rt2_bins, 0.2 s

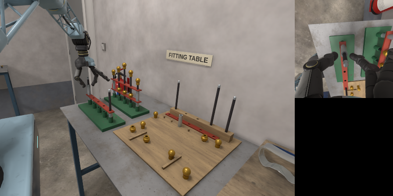R 443 780 169, 6 0 -100, 100 0 6, 34, tips 0 -30 176, 30 125 157, 0 28 178, -30 124 157. Camera 219 -256 466, 52 78 -36, 84 -54 4

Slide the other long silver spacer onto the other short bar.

0 132 104 149 128 128 126 197 128 128 128 128 128 128 128 128 128 128 128 128
